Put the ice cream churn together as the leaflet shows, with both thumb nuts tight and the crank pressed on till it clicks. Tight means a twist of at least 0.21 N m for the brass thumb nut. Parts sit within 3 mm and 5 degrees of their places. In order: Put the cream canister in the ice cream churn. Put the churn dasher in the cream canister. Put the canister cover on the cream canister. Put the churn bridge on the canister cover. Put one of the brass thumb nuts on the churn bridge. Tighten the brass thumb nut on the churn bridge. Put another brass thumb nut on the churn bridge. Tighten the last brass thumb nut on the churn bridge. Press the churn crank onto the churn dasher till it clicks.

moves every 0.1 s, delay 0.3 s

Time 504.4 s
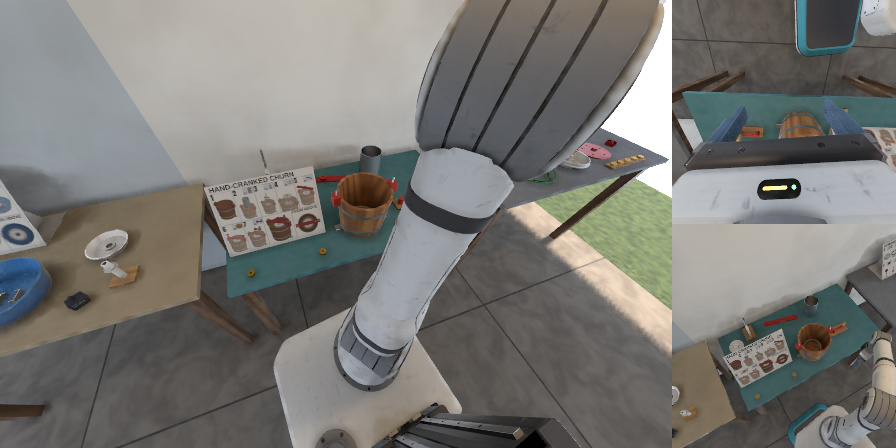C550 R577612362500600500410501457110e528513294

hold
B503500500
B511500500
B521500500
B531500500
B539500500
B545500500
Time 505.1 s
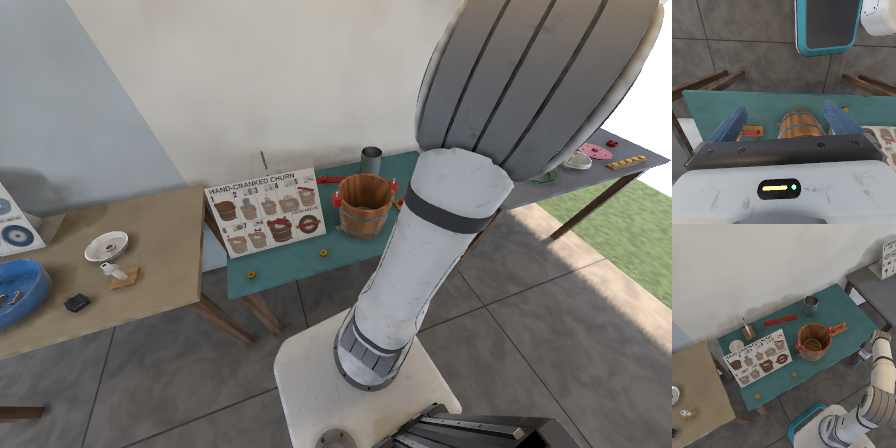C550 R577612363500600501410501457110e528513294

B548500500
B548500500
B545500500
B539500500
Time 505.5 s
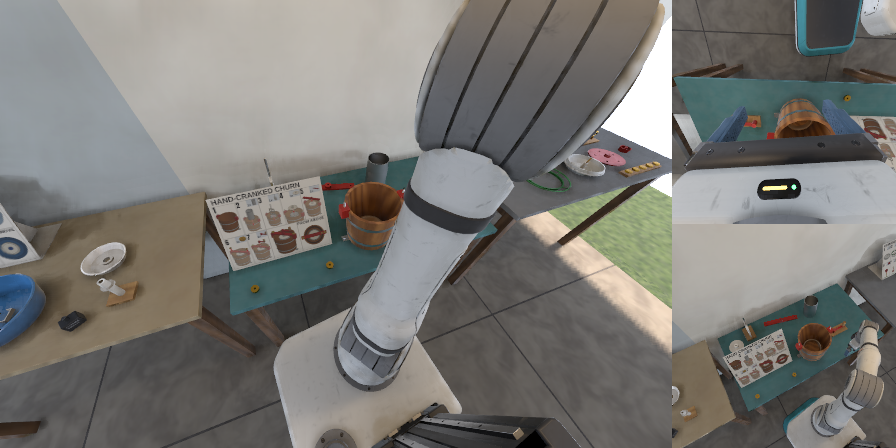C550 R577612362500600501410501457110e528513294

B531500500
B522500500
B511500500
hold
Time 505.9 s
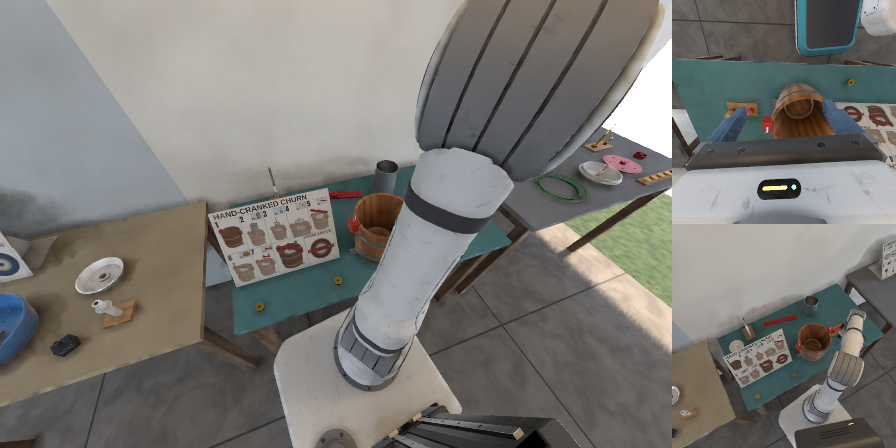C550 R577612362501600500410501457110e528513294

hold
hold
hold
hold
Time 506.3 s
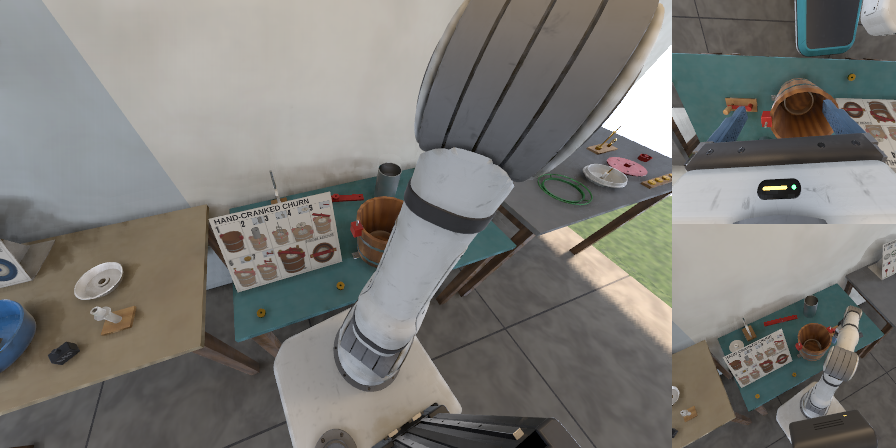C550 R577612363500600501410501457110e528513294

hold
hold
R499503506500502500500
R499506514500504500500
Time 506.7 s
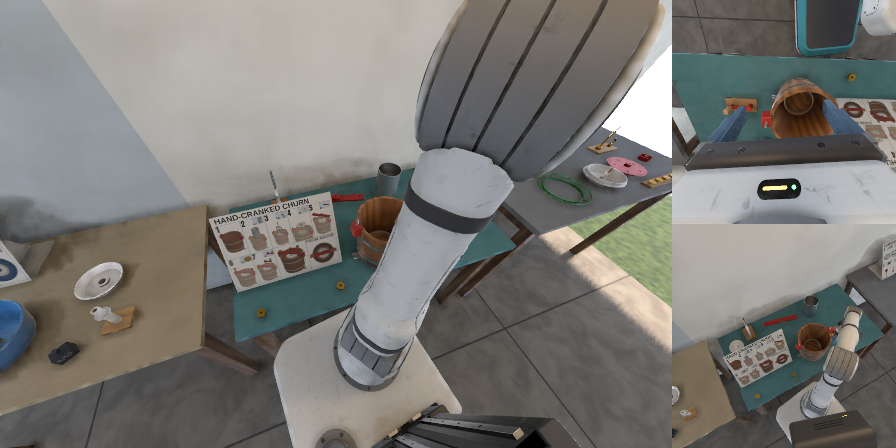C550 R577612362500600500410501457110e528513294

R498512526500508500500
R497518538500513500460
R496523549500519500460
R496526556500524500460
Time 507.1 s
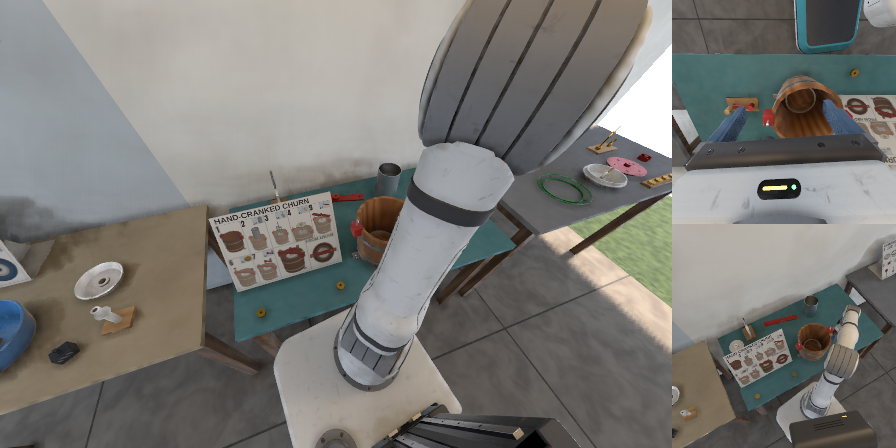C550 R576615369501600500407501463110e531514299

R496527559500528500460
R495527560500530500460
R495527560501531500460
R495528560501532500461
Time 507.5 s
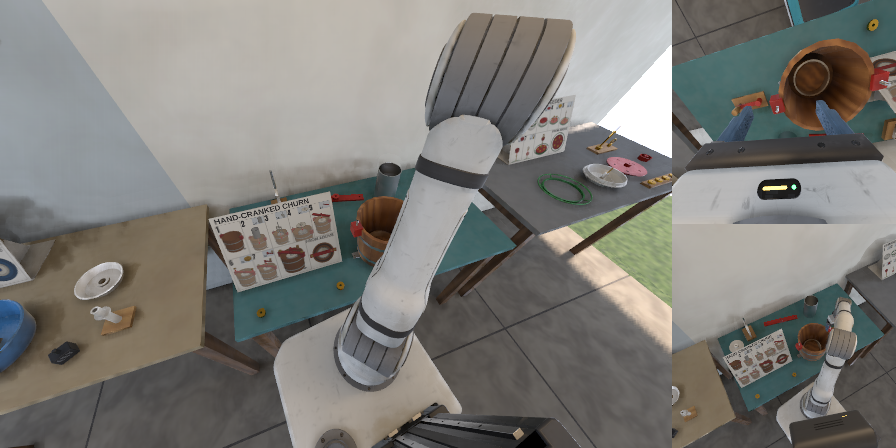C550 R575625391500600500400500496082e538521319

R495528559501533500500
R495528559501533500500
R496527560501532500500
R496527560500530500500
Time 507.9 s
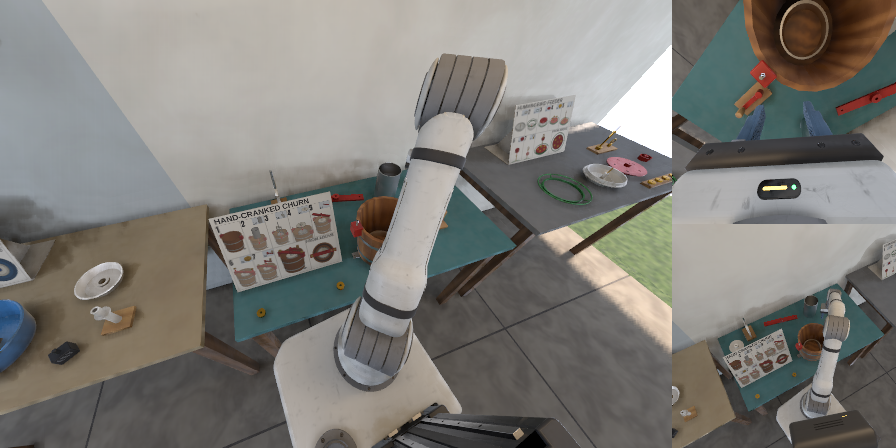C550 R572637417500600499410500543046e543535341

R495528560500528500500
R496527558501525499500
R497522550501519499500
R498517539501514500500
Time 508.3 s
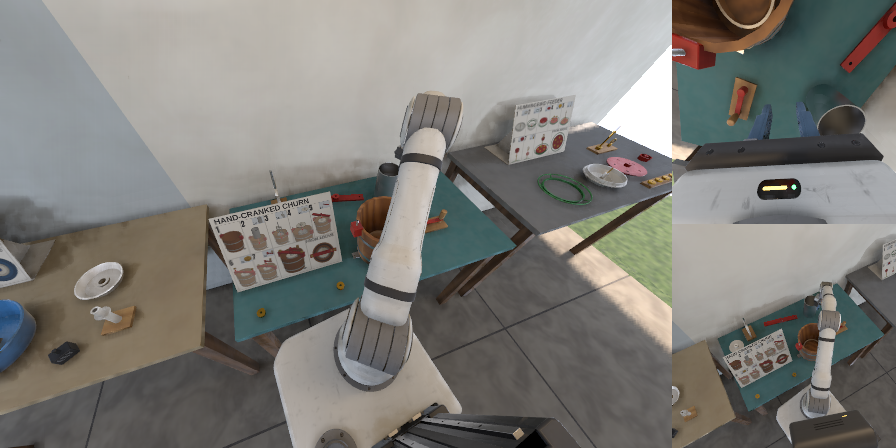C550 R570649443500600499437501578034e545557361

R498511524501509500500
R499506513501504500500
R500501505
hold
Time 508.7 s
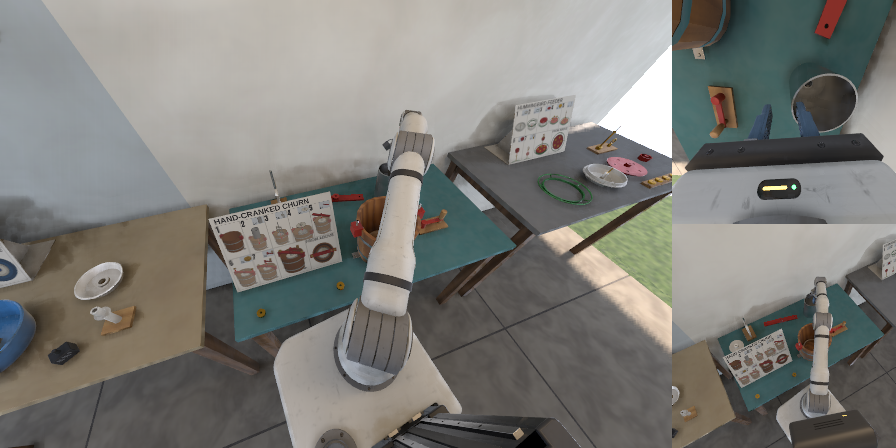C550 R569657459500600499456501590034e545579372

R501500500501500500500
hold
R500499500
hold
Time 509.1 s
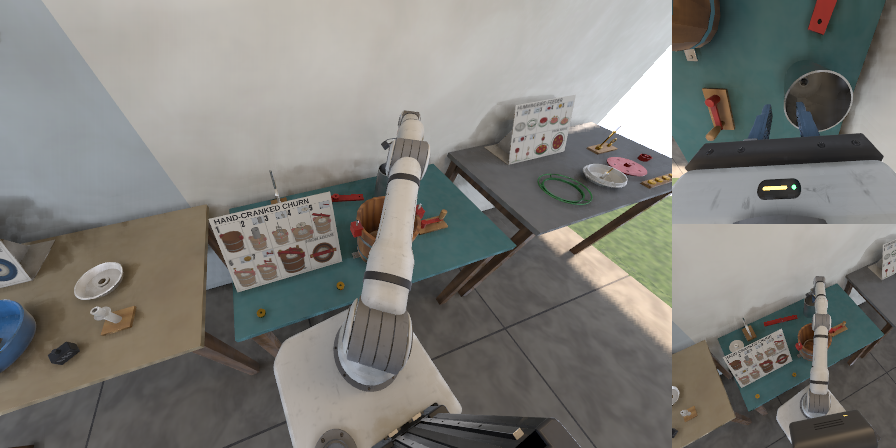C550 R569658461500600500457500590034e545581373

hold
R500500501
hold
hold
R500499500
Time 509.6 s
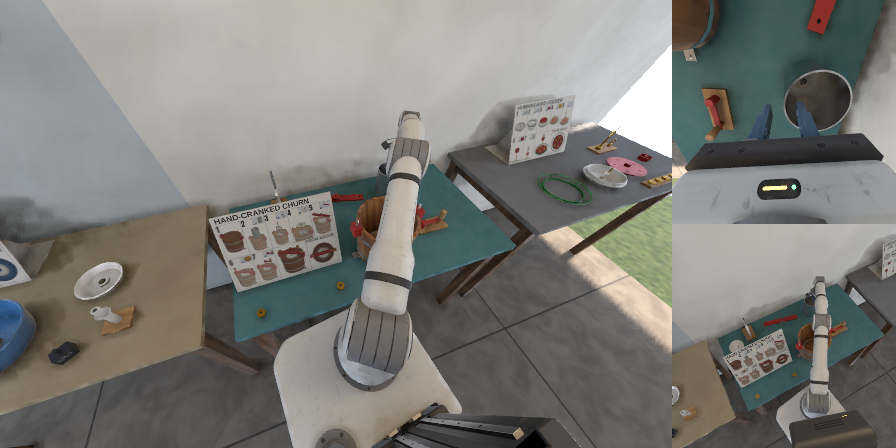C550 R569657461500600500457500590034e545581373

hold
hold
R503502501
R505506501
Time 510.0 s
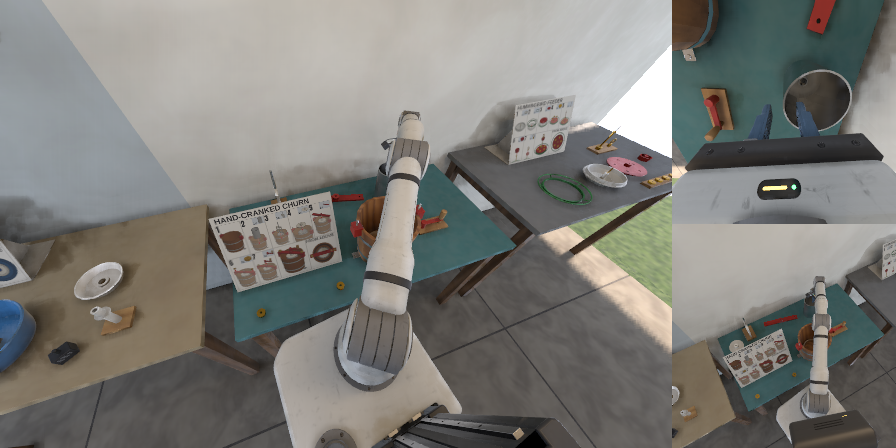C550 R569657461500600500457500590034e545581373

R505515501
R502522500
R501524500500501500500
R500521500
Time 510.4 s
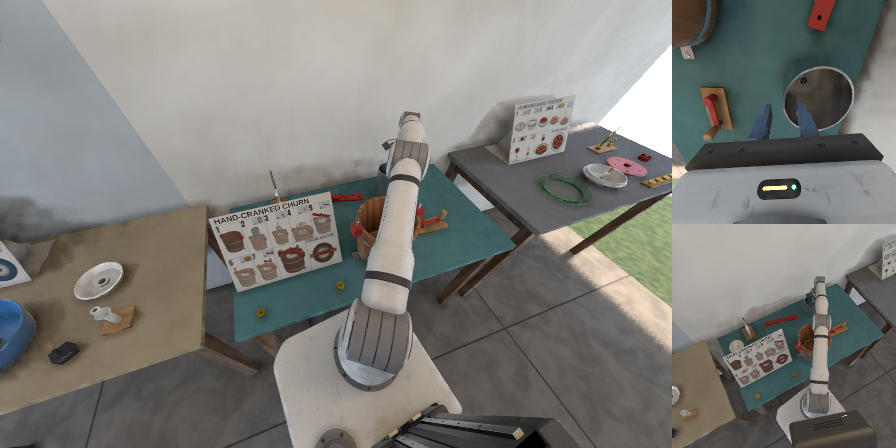C550 R571660462500600500457500590034e546584374

R500516500
R500510500
hold
hold
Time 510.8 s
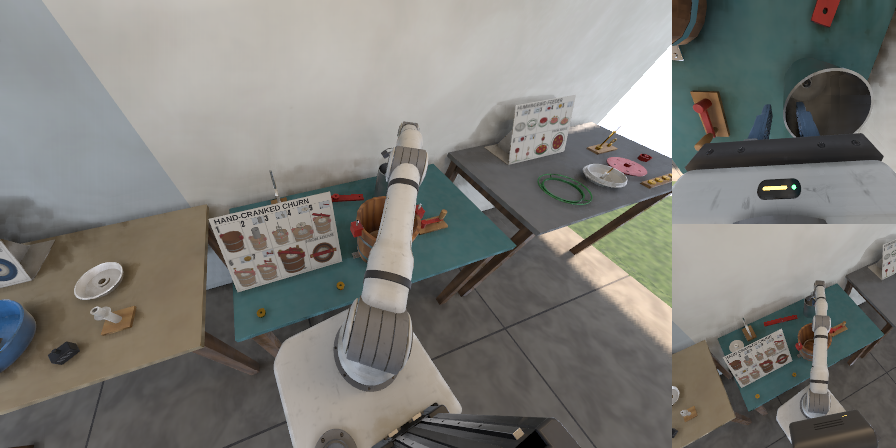C550 R571670462500600500458500591034e546588375

hold
R500500500500500500466
hold
hold
hold
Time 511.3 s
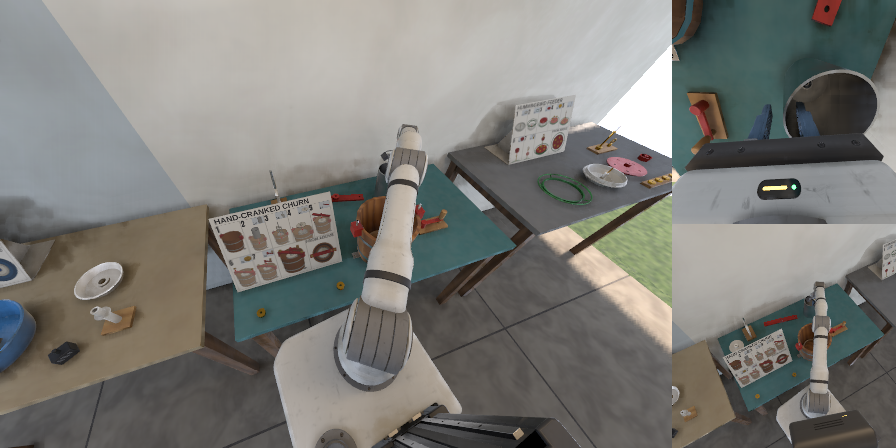C550 R571671462500600500458500591034e546589375

hold
hold
hold
hold
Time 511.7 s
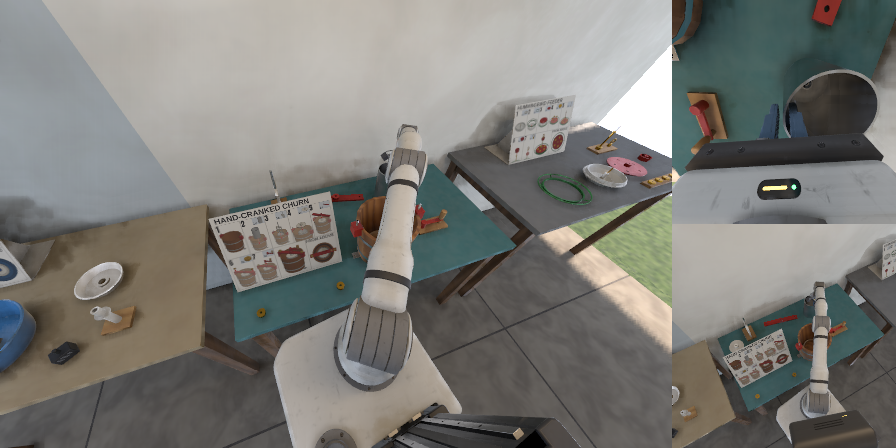C550 R571671462500600500458500591005e546589375

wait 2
R500494500
R500486499
R499471497
R498460494
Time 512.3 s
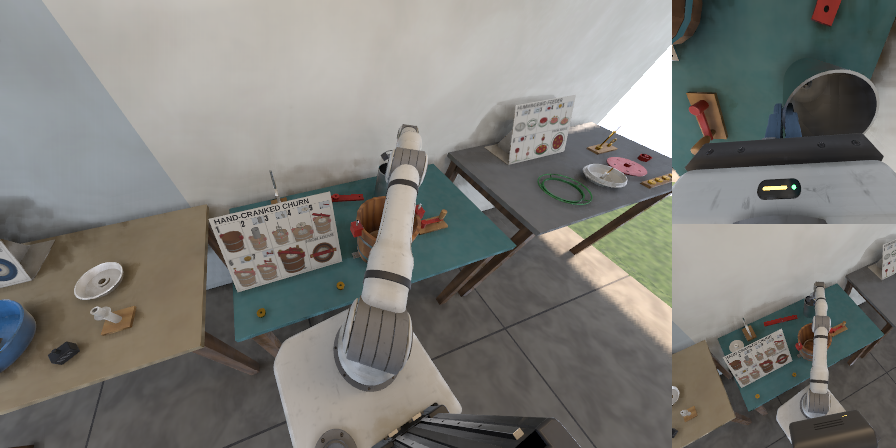C550 R571670461500600500458500591003e546589375

R497453487
R496453481
R496454476
R495457473
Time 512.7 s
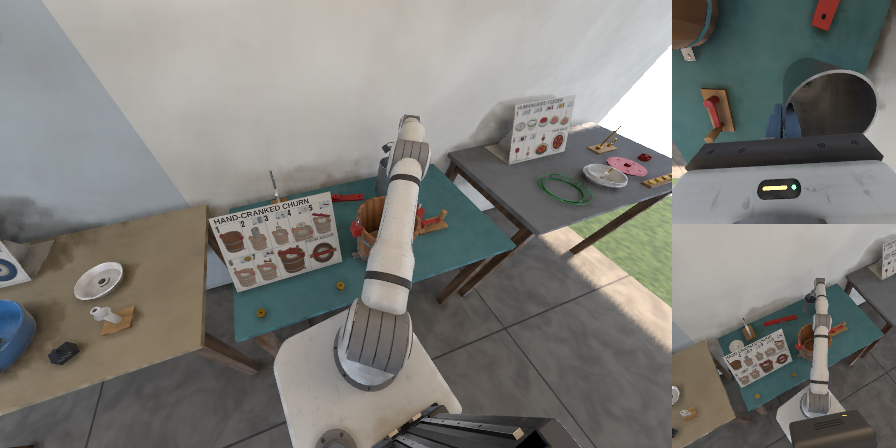C550 R570656458500600499458501591003e545577371

R494458472
R494459472
R494459471
R494460470
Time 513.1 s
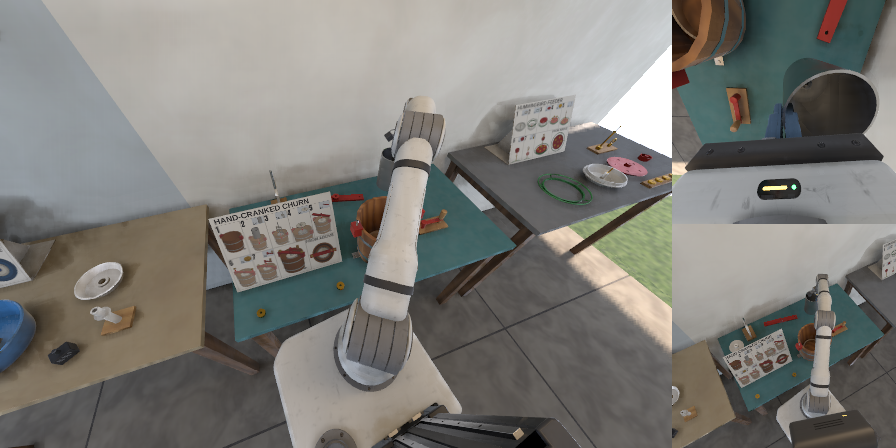C550 R568638447500600500458501591003e543556361

R494462468
R493464466
R493467464
R492470462
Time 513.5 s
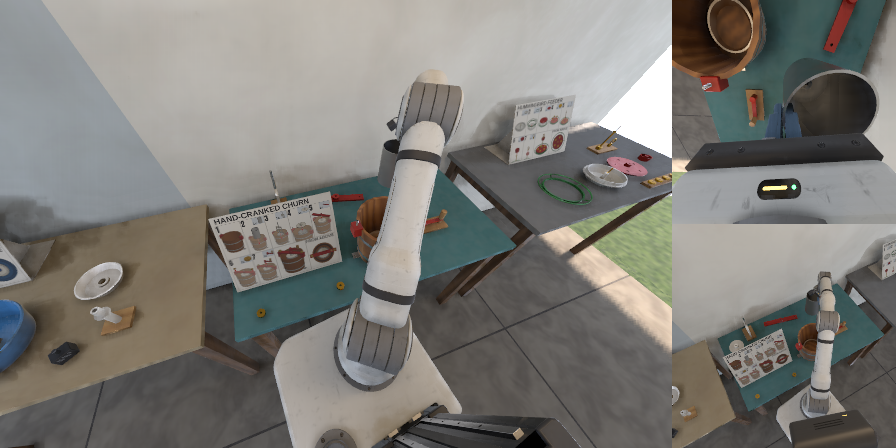C550 R565622434500600500458501591003e539541348

R492474459
R492478457
R492483455
R491488454
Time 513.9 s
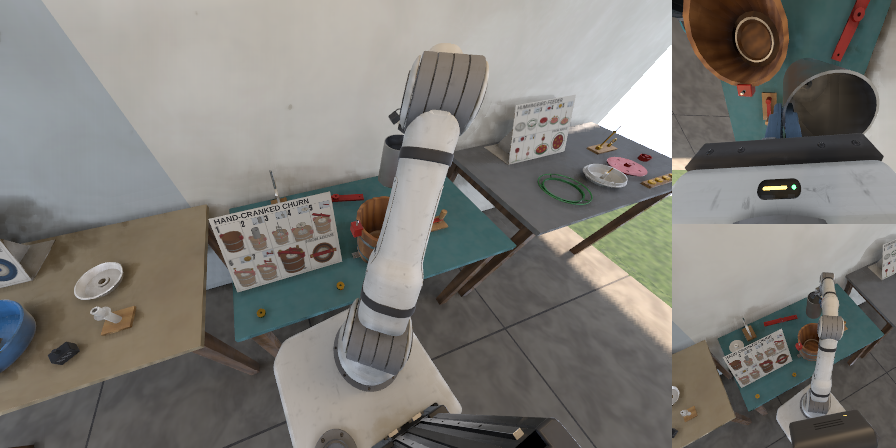C550 R562610418500600500458500591003e535527332

R490493453500499501500
R490497453
R491501453
R492505455
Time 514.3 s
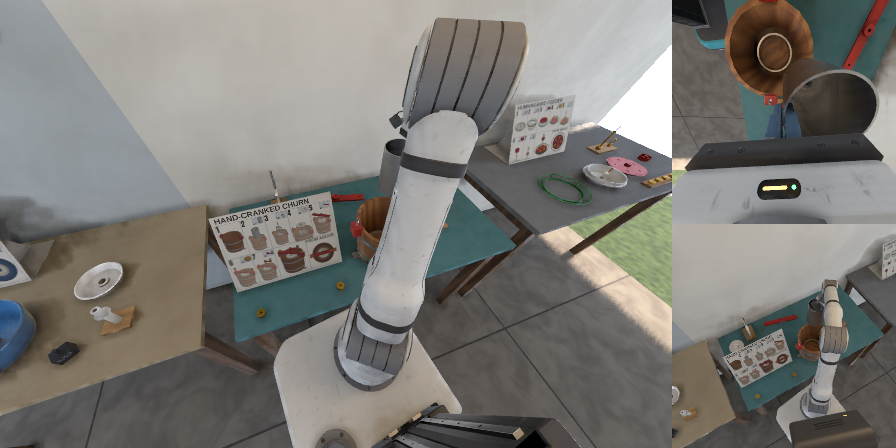C550 R558606398500600500457501590003e530518315

R493512463
R495517475
R497517488
R499513496
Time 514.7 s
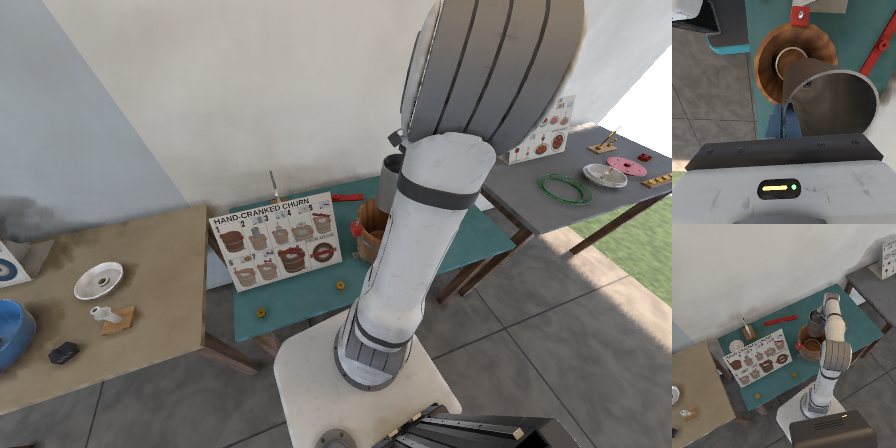C550 R554609380500600500457500590003e526514300

R500507499
R500501500
hold
hold
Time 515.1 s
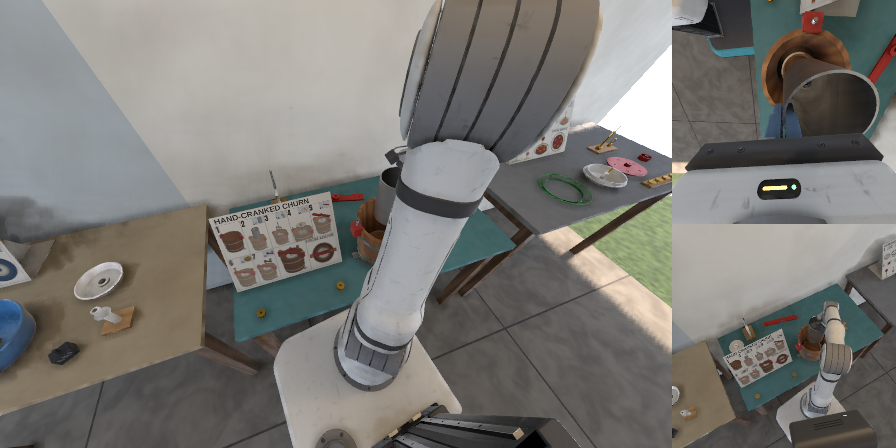C550 R554615376500600499457501590003e526514299

R500503501
R500511501502500500500
R501523501
R501533502501500501500
R501543502
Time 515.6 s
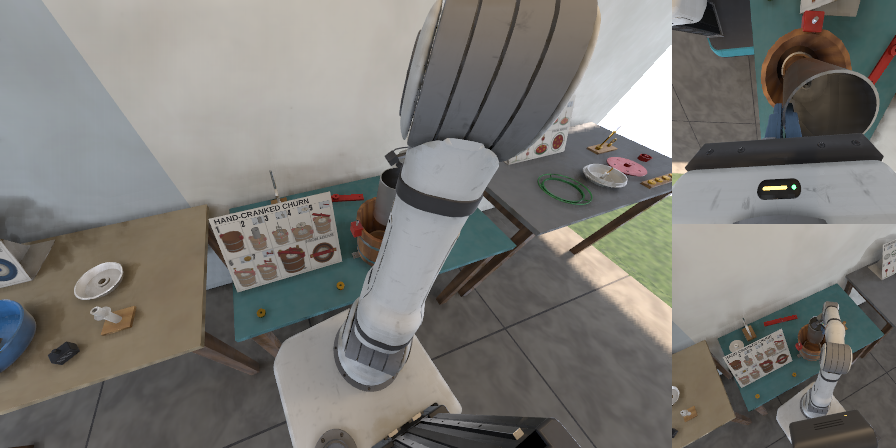C550 R554617376500600499457501590003e526514300

R501548501501500501500
R500550500
R500549500
R500546500
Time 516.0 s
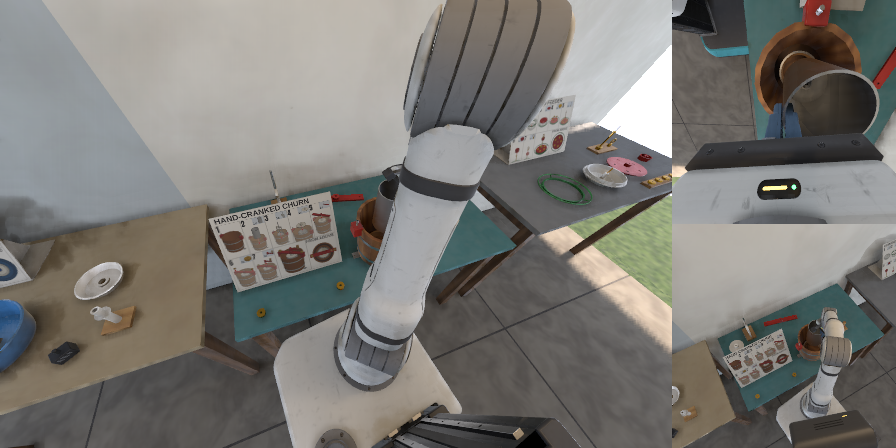C550 R554633377500600500457500590003e530517311

R500539500
R500529499
R500520500
R500514500
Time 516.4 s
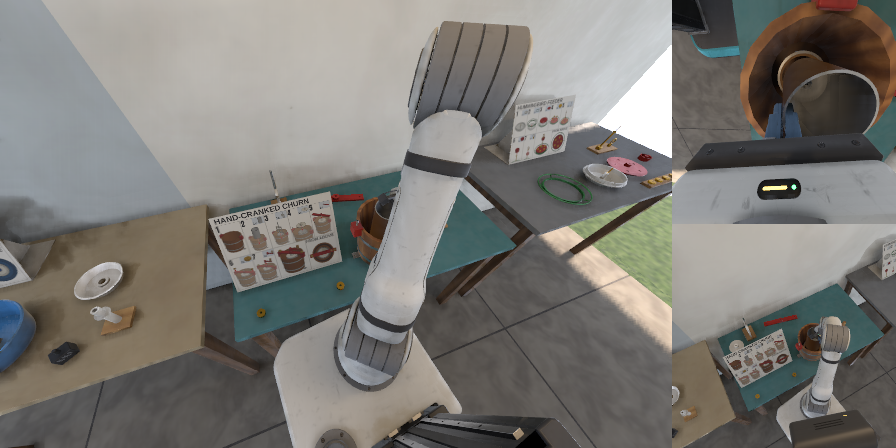C550 R554655377500600500457499590003e535523325

R499512500
R499511500
R499510501
R500504501
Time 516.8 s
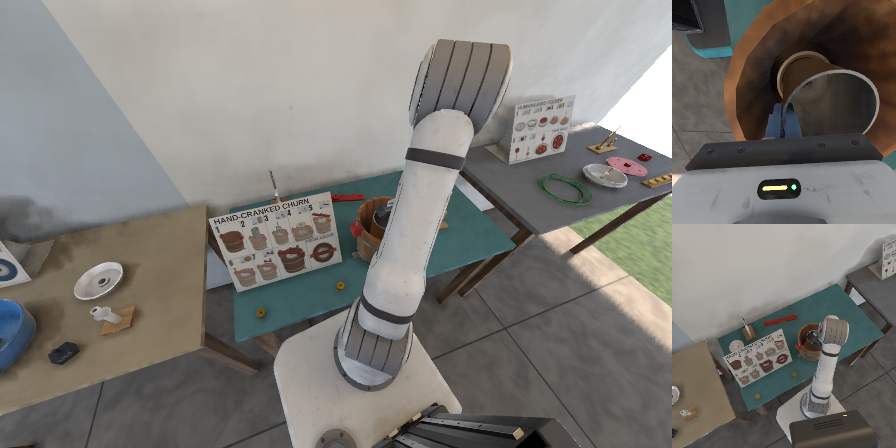C550 R555664377500600500457500590003e538527331

hold
hold
R500499500
hold
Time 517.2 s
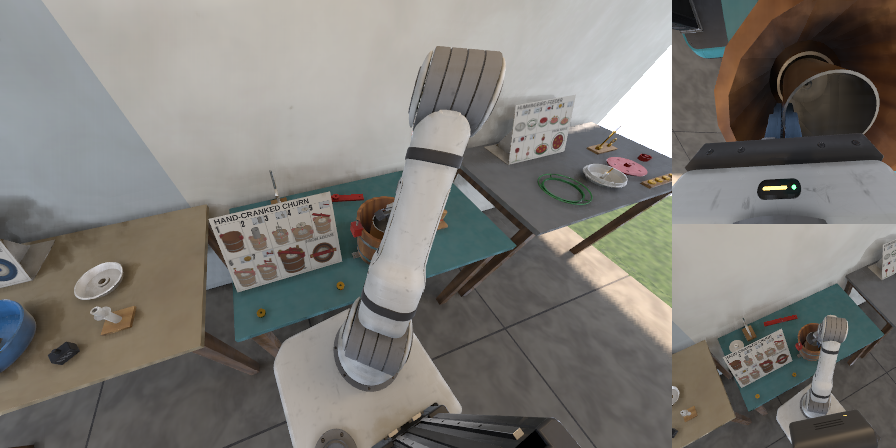C550 R554667378500600500457500590003e538529333

hold
hold
R500498500
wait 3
R500498500501500500525
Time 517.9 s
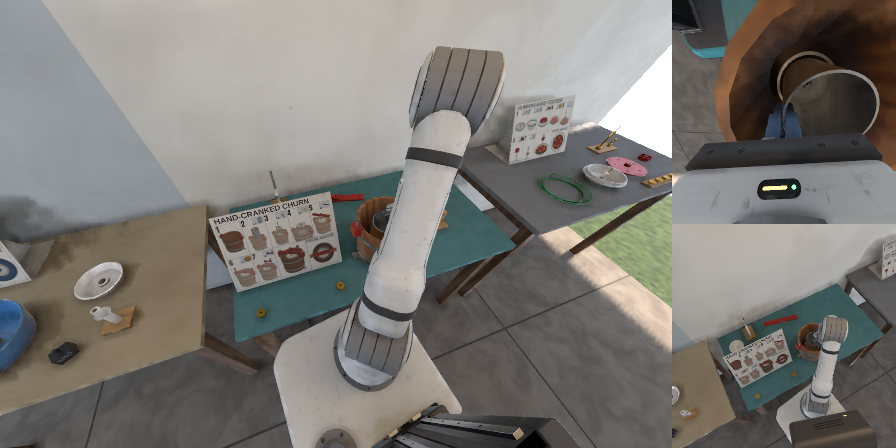C550 R555667377500600500457499590003e539529333

R500500500500500500500
hold
hold
hold
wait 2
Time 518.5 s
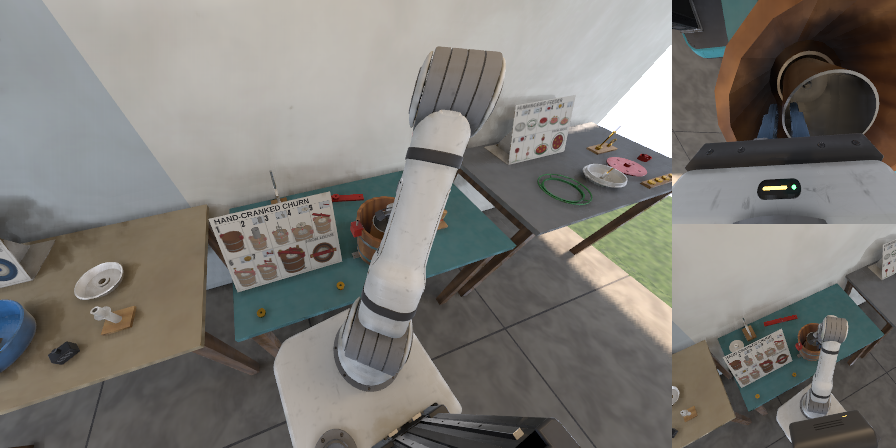C550 R555667377500600500457500590026e539529333

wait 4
R500500499501500500500
hold
hold
hold
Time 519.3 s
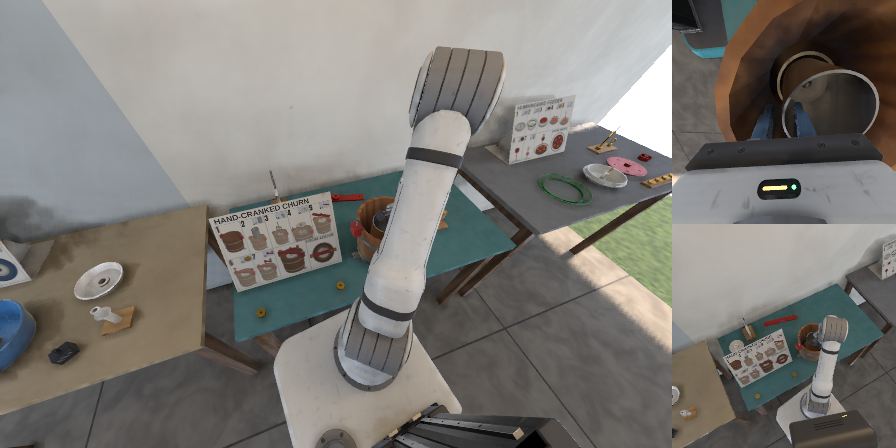C550 R555667377500600501457499590028e539529333

R500494501
R499486501
R499474501
R499465501
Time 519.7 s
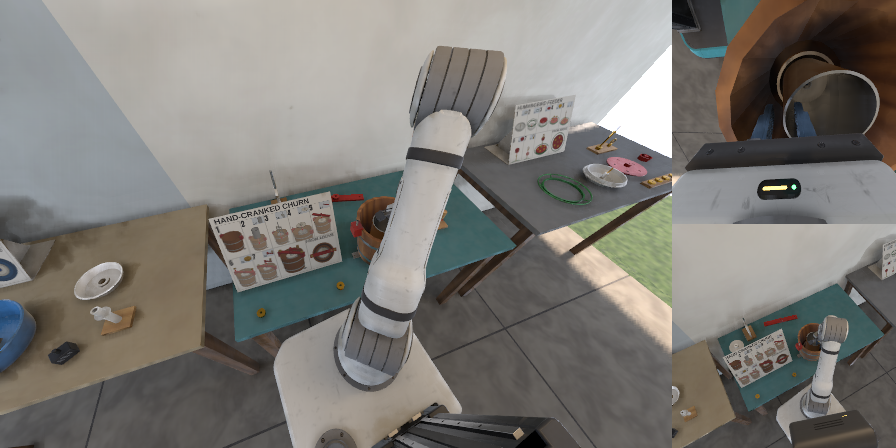C550 R555667377500600501457499590028e538528332

R493463505499500502500
R484465510498501504512
R470469518496501506500
R459471525496501508500
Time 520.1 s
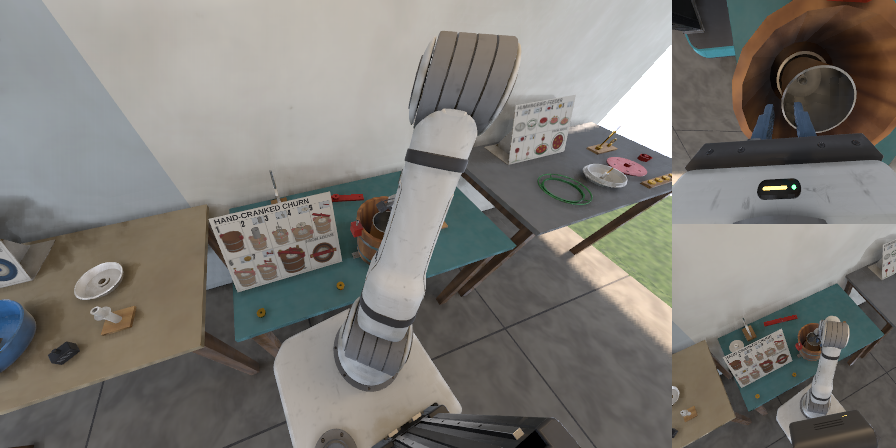C550 R553653379499600501457498590028e534522323

R451475530495501510500
R448479532495502511500
R447482533495502512500
R446482533494502513500
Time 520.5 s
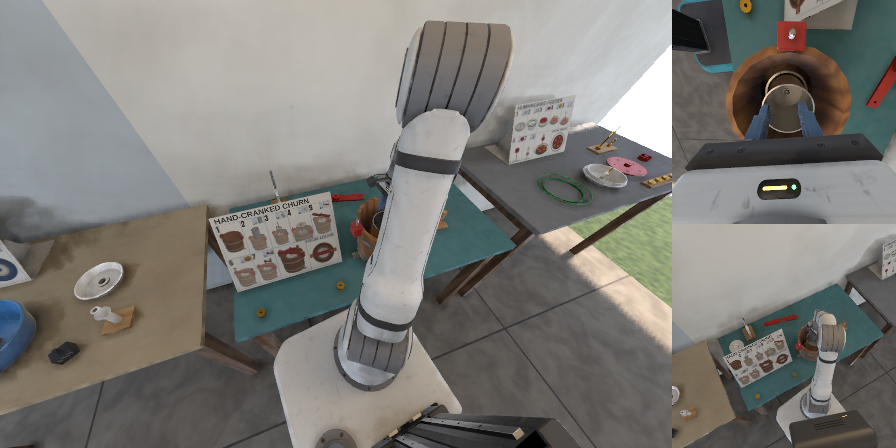C550 R537640388488599495459499591040e529521323

R445481533494502514500
R445481533495502514500
R445483533495502514500
R445485534494502514500
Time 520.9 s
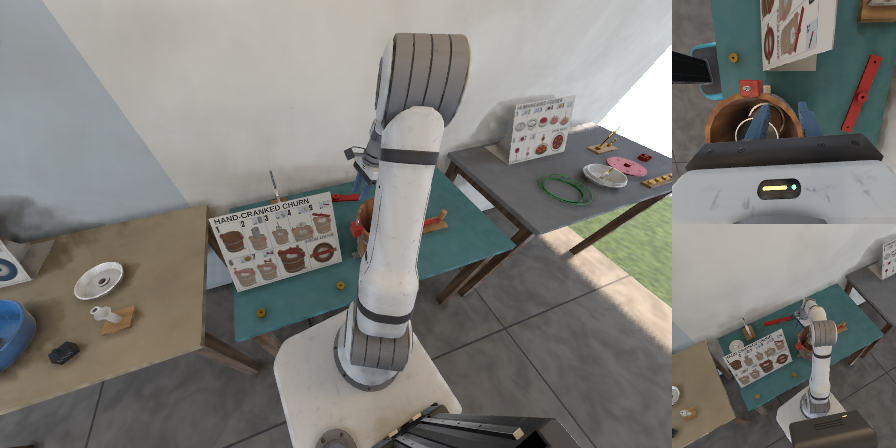C550 R514632402470595488461500592040e524526332

R444489535494503514500
R444492535495503515500
R444496535495502515500
R444501535495502514500
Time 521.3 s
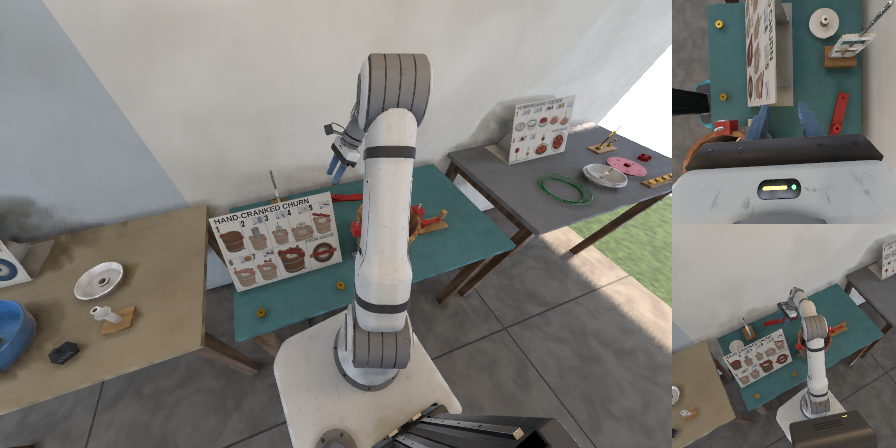C550 R490625416452586481464501593040e519534344

R444507535496503513500
R445512534496503513500
R447518534496503512500
R450523533497502511500
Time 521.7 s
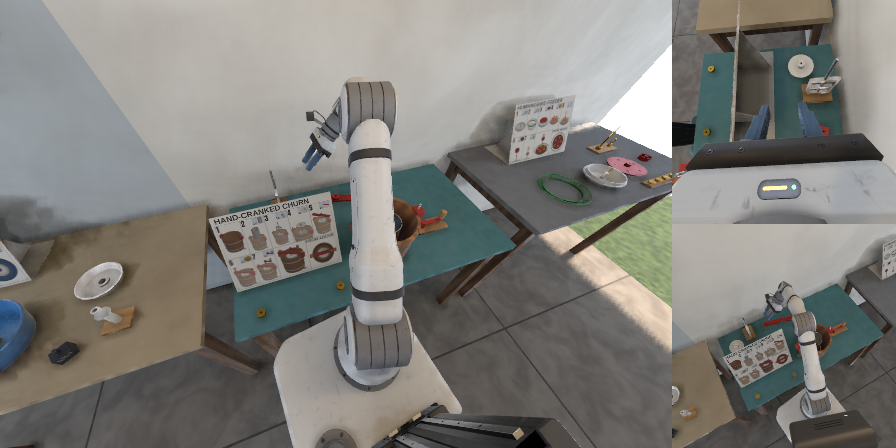C550 R466625431436573477466501594040e512549358

R457524528498502509500
R466523522498502507500
R477517516499502505500
R486512510
